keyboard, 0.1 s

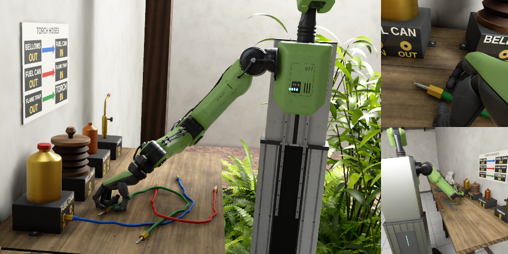R -215 561 1341, -10 89 -45, -96 4 29, 16, tips 17 25 107, 17 69 107, 6 43 74, -10 41 66. Base. Camera 558, 1 21 98, 100 -6 0

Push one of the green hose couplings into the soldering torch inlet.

> x1 thumb 0 2 0 index 1 -2 1
